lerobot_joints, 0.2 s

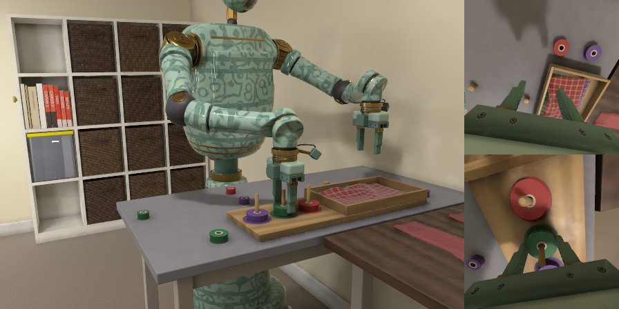R joints 55 30 -61 73 87 -103 -7, 526 -229 825, 0 -1 -100, 97 -25 0, 56. L joints 59 28 -56 85 101 -125 -16, 517 187 919, -1 0 -100, 97 -24 0, 62. Torso joints 368. Base. Camera 1181 -948 1155, -75 63 -20, 64 77 -2
{"right_j1.pos": 55.0, "right_j2.pos": 29.8, "right_j3.pos": -61.2, "right_j4.pos": 73.1, "right_j5.pos": 87.1, "right_j6.pos": -103.3, "right_j7.pos": -7.0, "right_grip.pos": 51, "left_j1.pos": 59.2, "left_j2.pos": 28.5, "left_j3.pos": -55.7, "left_j4.pos": 85.3, "left_j5.pos": 101.1, "left_j6.pos": -124.8, "left_j7.pos": -16.0, "left_grip.pos": 56, "t1.pos": 367.6, "forward.pos": 0.0, "left.pos": 0.0, "turn_left.pos": 0.0}

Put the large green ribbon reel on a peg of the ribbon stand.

{"right_j1.pos": 54.6, "right_j2.pos": 29.5, "right_j3.pos": -61.2, "right_j4.pos": 72.4, "right_j5.pos": 86.3, "right_j6.pos": -102.3, "right_j7.pos": -7.9, "right_grip.pos": 45, "left_j1.pos": 59.2, "left_j2.pos": 28.5, "left_j3.pos": -55.7, "left_j4.pos": 85.3, "left_j5.pos": 101.1, "left_j6.pos": -124.8, "left_j7.pos": -16.0, "left_grip.pos": 56, "t1.pos": 367.6, "forward.pos": 0.0, "left.pos": 0.0, "turn_left.pos": 0.0}
